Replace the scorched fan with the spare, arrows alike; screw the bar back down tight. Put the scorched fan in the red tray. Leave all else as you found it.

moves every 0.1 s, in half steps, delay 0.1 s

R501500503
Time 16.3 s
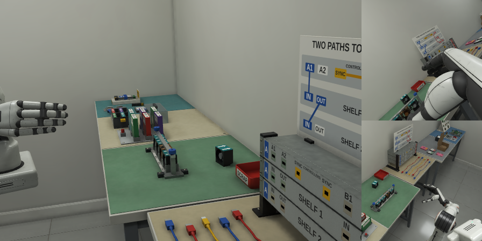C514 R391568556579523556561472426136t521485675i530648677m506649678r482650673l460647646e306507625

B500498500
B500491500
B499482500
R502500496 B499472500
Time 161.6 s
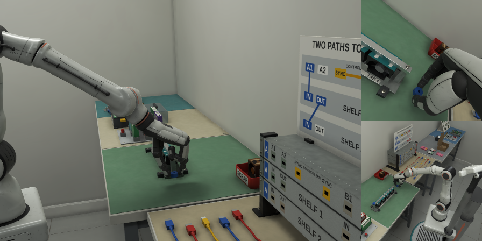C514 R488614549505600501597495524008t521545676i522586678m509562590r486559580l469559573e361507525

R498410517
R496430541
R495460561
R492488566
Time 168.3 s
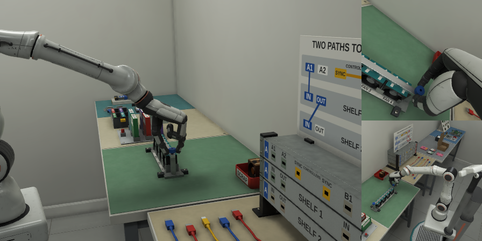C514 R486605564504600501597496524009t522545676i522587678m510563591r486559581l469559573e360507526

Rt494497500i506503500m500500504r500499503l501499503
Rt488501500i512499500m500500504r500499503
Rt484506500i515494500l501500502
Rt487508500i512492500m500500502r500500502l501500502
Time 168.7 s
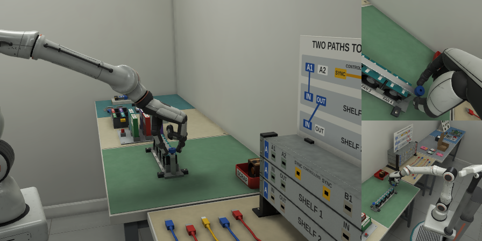C514 R486605564504600501597496524012t512543676i532589678m510562596r486558585l469558577e360507526

Rt495509500i504492499m500500502r500500502
Rt504511499i497490498
Rt510512499i494488497m500500502r500500501l500500501
Rt511507500i495492498r500500501
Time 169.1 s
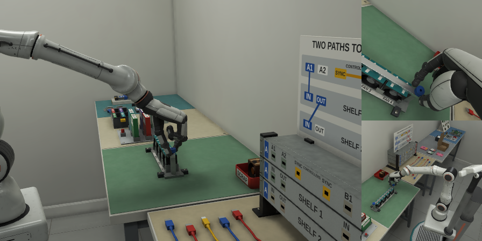C514 R486605564504600501597496524000t505553676i538579677m509562598r486558587l469558579e360507526

Rt510507499
Rt511507499i495493497r500500501l501500501
Rt511507498i494493497
Rt512507497i493493496m500500501
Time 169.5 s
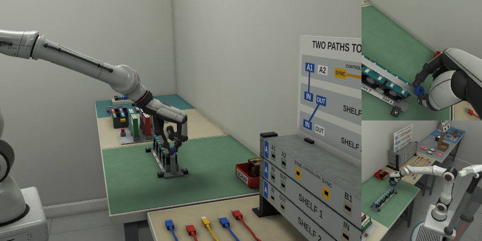C514 R487605564504600501597496524000t508550677i535581678m509562599r486558588l469557580e360507526

Rt513508497i493492496
Rt513510497i494491496
Rt512511496i495490496
Rt510512496i496489496
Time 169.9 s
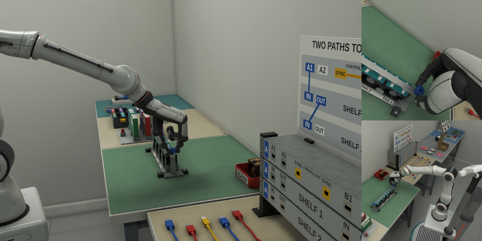C514 R487605564504600501597496524007t516546677i527586678m509562600r486558589l470557580e360507526

Rt504499500i496501500
Rt502497500i499503500
Rt501496500i500505500
Rt498497499i504503499r500500501
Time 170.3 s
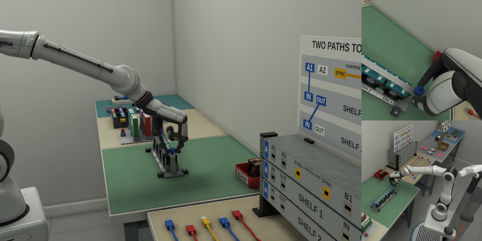C514 R486605564504600501597496524012t521543676i522589678m510562600r486558589l470557580e360507526

Rt490500500i509500500
Rt485505500i514495500
Rt485509500i514492500
Rt492509500i508492500
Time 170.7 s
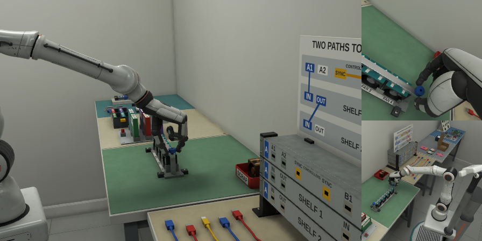C514 R486605565504600501597496524010t508544676i535587678m509562600r486558589l470557580e360507526

Rt501510499i500491498
Rt508512498i494488497
Rt510511498i494489497
Rt510506500i495493498
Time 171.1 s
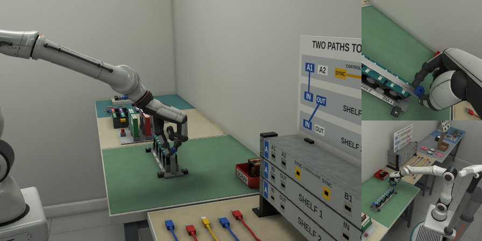C514 R486605564504600501597496524000t505553676i538579677m509562600r486558589l470557580e360507526

Rt511506499i495493497
Rt512506499i495493497
Rt512507498i494493497
Rt513508497i494492496
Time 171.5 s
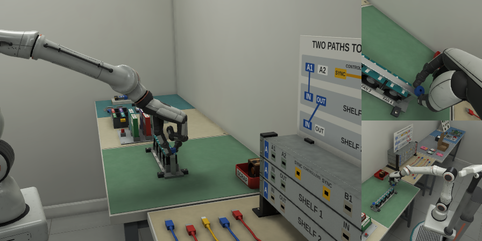C514 R487605564504600501597496524001t509550676i534582678m509562600r486558589l470557580e360507526

Rt513509497i493492496
Rt513511496i494490496
Rt511512496i495489496
Rt509513496
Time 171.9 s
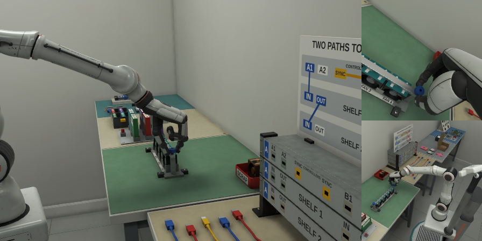C514 R487605564504600501597496524008t517545676i525586678m509562600r486558589l470557580e360507526

R497498501t503498500i498502500
Rt501496500i499505500
Rt499496500i501504500
Rt494499500i507501500
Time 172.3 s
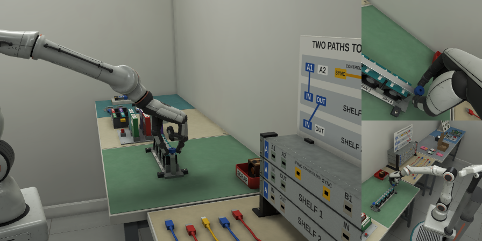C514 R486605565504600501597496524013t521542676i522590678m510562600r486558589l470557580e360507526

Rt487503500i513497500
Rt484508500i515493500
Rt488509499i510492499
Rt498509499i503491499
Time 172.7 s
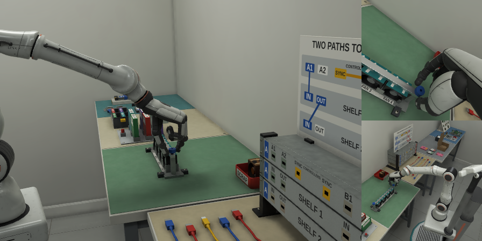C514 R486605565504600501597496524007t505546676i538585678m509562600r486558589l470557580e360507526

Rt506511499i496490498
Rt510511499i494488497
Rt510507500i495492498
Rt510507499i495493497
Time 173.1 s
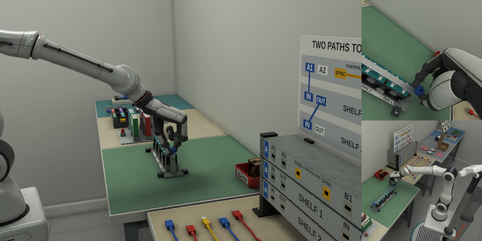C514 R486605565504600501597496524000t506552676i537579678m509562600r486558589l470557580e360507526

Rt511507499i495493497
Rt512507498i494493496
Rt513507497i494492496
Rt514508497i493492496
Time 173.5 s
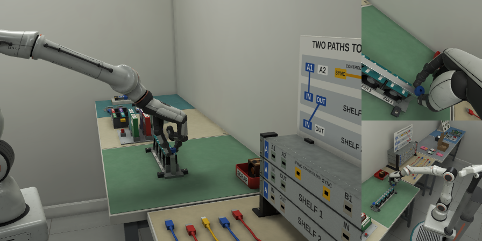C514 R486605565504600501597496524002t509549676i533583678m509562600r486558589l470557580e360507526

Rt513510497i493490496
Rt512512496i495489496
Ri497488496
Rt503499500i498501500
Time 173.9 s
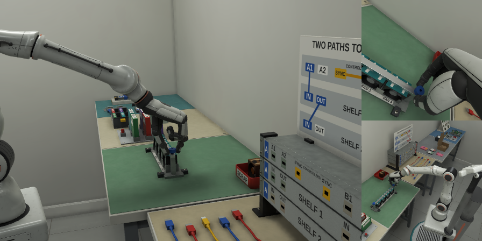C514 R487605564504600501597496524008t520545676i524586678m509562600r486558589l470557580e360507526

Rt501496500i499504500
Rt500495500i500505500
Rt496497500i504503500
Rt489501500i511499500
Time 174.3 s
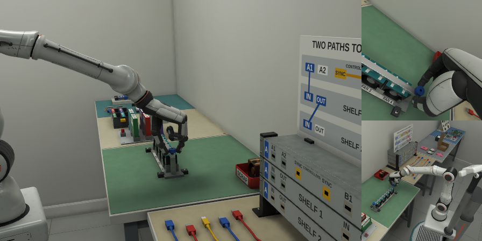C514 R486605565504600501597496524014t521541676i523590678m510562600r486558589l470557580e360507526

Rt484506500i515494500
Rt485509500i513492500
Rt494509499i506492499
Rt503511499i498490498
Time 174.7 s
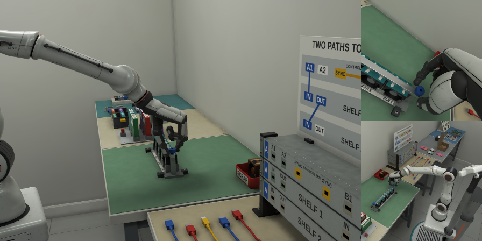C514 R486605565504600501597496524005t503547677i540584678m509562600r486558589l470557580e360507526

Rt509512499i494488497
Rt511508500
Rt511507499i496493497
Ri495493497
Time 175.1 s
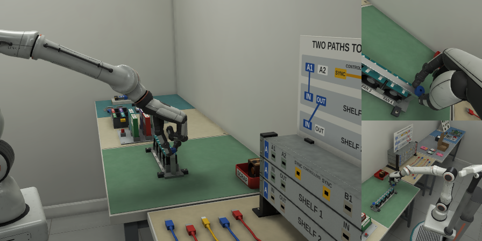C514 R486605565504600501597496524000t506552677i537579678m509562600r486558589l470557580e360507526

Rt511507498i494493497
Rt512508497i493493496
Rt513508497i493492496
Rt513510497i494491496
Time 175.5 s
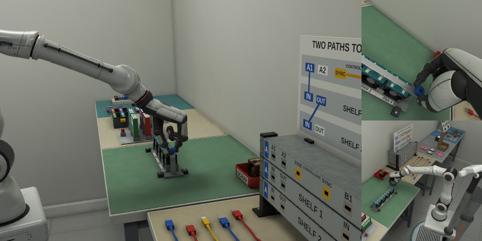C514 R486605565504600501597496524004t511548676i532584678m509562600r486558589l470557580e360507526

Rt512511496i495490496
Rt511512496i496489496
Rt505499500i496501500
Rt502497500i498503500
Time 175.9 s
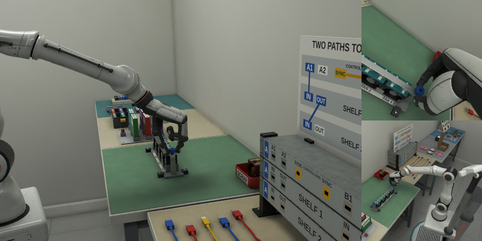C514 R487605564504600501597496524008t520545676i523586678m509562600r486558589l470557580e360507526

Rt501496500i499505500
Rt498497500i502503500
Rt492499500i508501500
Rt486504500i514496500
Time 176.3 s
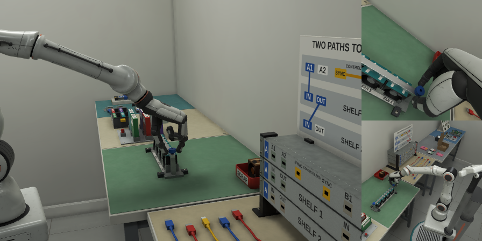C514 R486605565504600501597496524014t520541676i524591678m510562600r486558589l470557580e360507526

Rt484508500i514492500
Rt490509500i509491500
Rt499510499i501491499
Rt507511498i495489497
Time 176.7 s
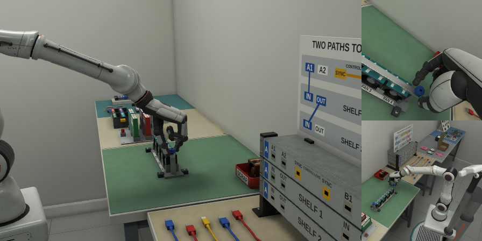C514 R486605565504600501597496524002t503549677i540582678m509562600r486558589l470557580e360507526

Rt510512498i494489496
Rt511507500i496492498
Rt511506499i496493497
Rt512507499i495493497
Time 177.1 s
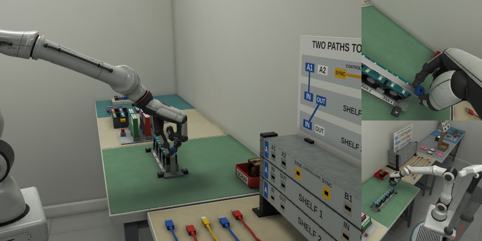C514 R486605564504600501597496524000t506552676i537579678m509562600r486558589l470557580e360507526

Rt512507497i494493496
Rt513508497i493493496
Rt513509497i493492496
Rt512510497i493490496
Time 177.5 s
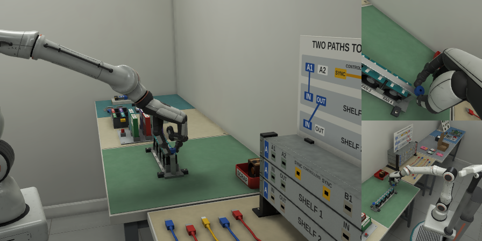C514 R487605564504600501597496524005t513547676i531584678m509562600r486558589l470557580e360507526

Rt511511496i495489496
hold
Rt504499500i498502500
Rt502496500i499505500
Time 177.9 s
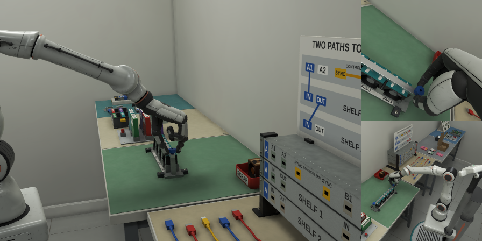C514 R487605564504600501597496524008t520545676i523586678m509562600r486558589l470557580e360507526

Rt500496500i500505500
Rt494498500i505502500
Rt488502500i512498500
Rt484507500i515493500
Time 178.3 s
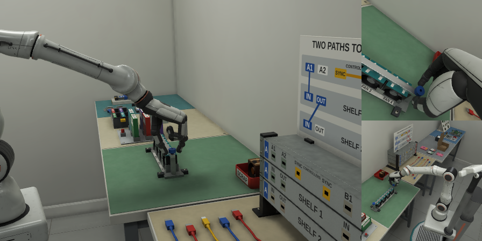C514 R486605565504600501597496524014t517541676i526591678m509562600r486558589l470557580e360507526

Rt487509500i512492500
Rt495509499i504491499
Rt505511499i497490498
Rt510512499i494488497
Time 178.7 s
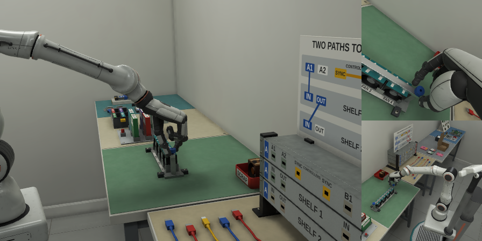C514 R486605565504600501597496524000t503551676i540581677m509562600r486558589l470557580e360507526

Rt511507500i495492498
hold
Rt511506499i495493497
Rt511507498i494493497
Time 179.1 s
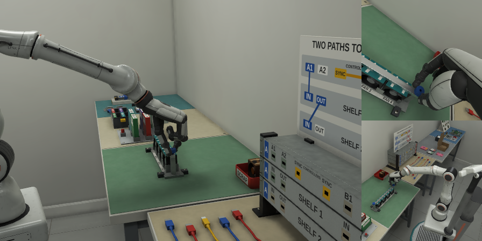C514 R486605564504600501597496524000t507551677i537580678m509562600r486558589l470557580e360507526

Rt512507497i493493496
Rt513508497i493492496
Rt513510497i494491496
Rt512511496i494490496
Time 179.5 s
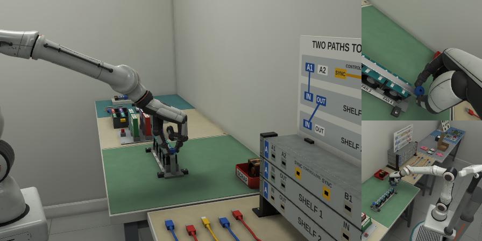C514 R487605565504600501597496524006t513547676i529585678m509562600r486558589l470557580e360507526

Rt511512496
Rt505499500i497501500
Rt502497500i499503500
Rt501496500i500504500
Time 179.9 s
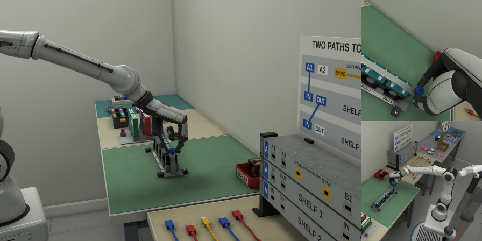C514 R487605564504600501597496524010t521544676i522588678m510562600r486558589l470557580e360507526

Rt497497499i503503499
Rt490500500i509500500
Rt485505500i515495500
Rt485509500i514492500
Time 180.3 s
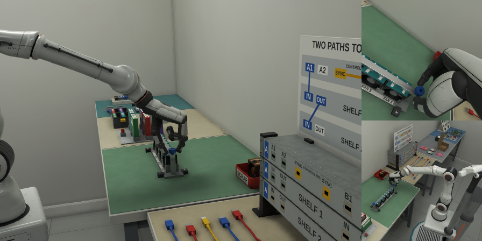C514 R486605565504600501597496524014t514541676i529590678m509562600r486558589l470557580e360507526

Rt492509500i507492500
Rt501510499i499491498
Rt508511499i494488497
Rt510511499i495489497
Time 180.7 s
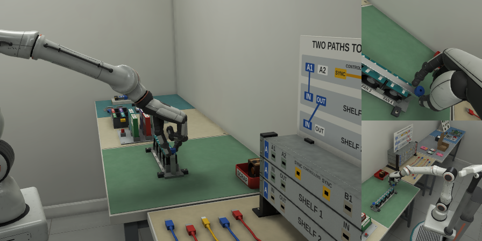C514 R486605565504600501597496524000t504552676i538579677m509562600r486558589l470557580e360507526

Rt511507499i496493498
Ri496493497
Rt511506498i494493497
Rt512507498i493493497
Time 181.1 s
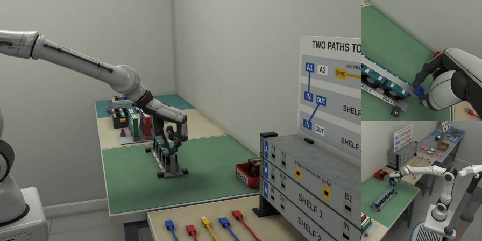C514 R486605564504600501597496524000t507551676i536580678m509562600r486558589l470557580e360507526

Rt513508497i493493496
Rt514509497i494492496
Rt513511496i495490496
Rt511512496i495489496
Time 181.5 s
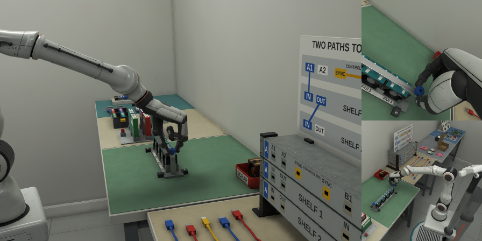C514 R487605564504600501597496524007t515546676i528586678m509562600r486558589l470557580e360507526

Rt509513496
Rt503498500i498502500
Rt501496500i500505500
Rt499496500i502504500
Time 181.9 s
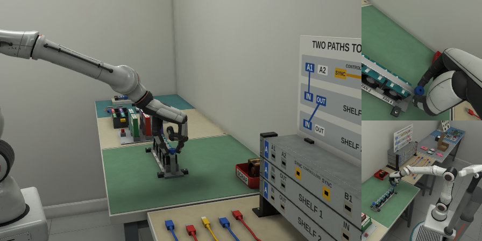C514 R487605564504600501597496524010t521544676i522588678m510562600r486558589l470557580e360507526

Rt493498500i507501500
Rt487503500i513497500
Rt484508500i515493500
Rt488509500i510492500
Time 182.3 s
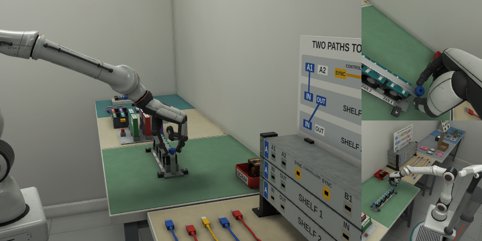C514 R486605565504600501597496524011t511543676i533589678m509562600r486558589l470557580e360507526

Rt497509499i502491499
Rt506511499i496489498
Rt510512498i494488496
Rt511507499i495492497
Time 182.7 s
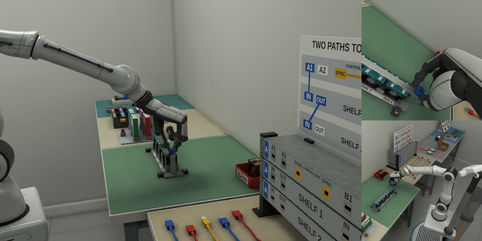C514 R486605565504600501597496524000t505552676i538579678m509562600r486558589l470557580e360507526

Ri495493497
Rt511506499i495493497
Rt512507498i494493496
Rt513508497i493492496
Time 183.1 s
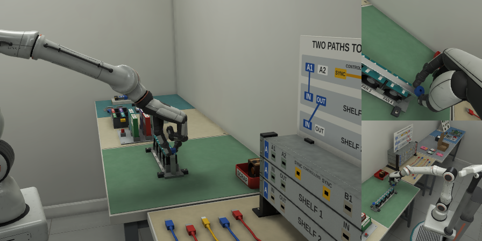C514 R486605565504600501597496524001t508550676i535581678m509562600r486558589l470557580e360507526

Rt513509497i493492496
Rt512510497i494490497
Rt511511496i495489496
Rt510512496
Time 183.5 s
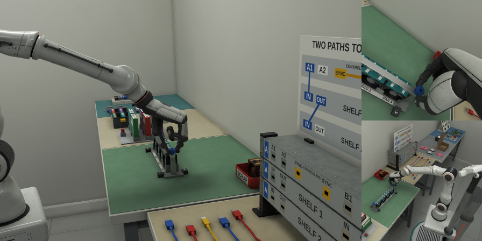C514 R487605564504600501597496524007t517546676i526586678m509562600r486558589l470557580e360507526

Rt503499500i497501500
Rt501496500i499504500
Rt500496500i500505500
Rt496497500i505503500
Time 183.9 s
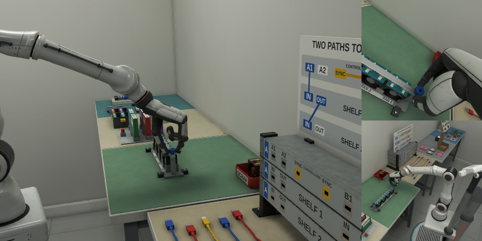C514 R486605565504600501597496524012t521543676i522589678m510562600r486558589l470557580e360507526

Rt489501500i511499500
Rt484506500i515494500
Rt486509500i513492500
Rt494509499i506492499
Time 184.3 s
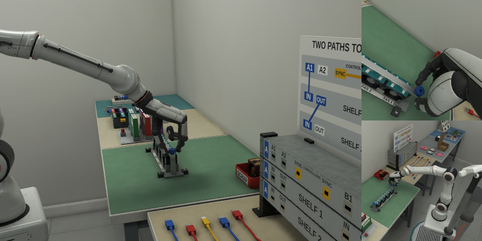C514 R486605565504600501597496524009t507545676i537587678m509562600r486558589l470557580e360507526

Rt503510499i498490498
Rt509512499i494488497
Rt511508500i494491498
hold
